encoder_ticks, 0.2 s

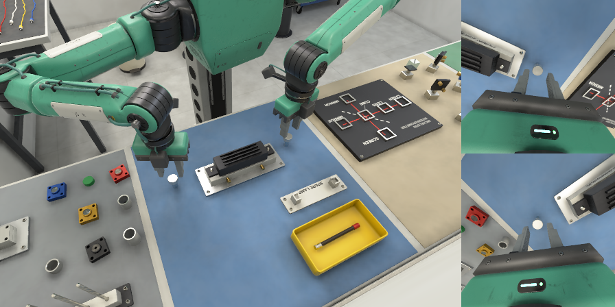R joints 82 82 -73 121 94 -98 -107, 443 -432 72, 0 0 -100, 57 82 0, 38. L joints 113 4 -108 95 -67 73 89, 498 -95 72, -1 1 -100, -9 100 1, 38. Torso joints 523. Base. Camera 832 -506 606, -52 33 -79, 55 83 -1
2986,2987,1214,3426,3116,930,835,38,3337,2091,818,3129,1285,2882,3062,38,523,0,0,2048

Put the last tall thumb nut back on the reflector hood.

2965,2992,1204,3430,3097,956,831,38,3324,2084,805,3130,1270,2868,3070,38,523,0,0,2048
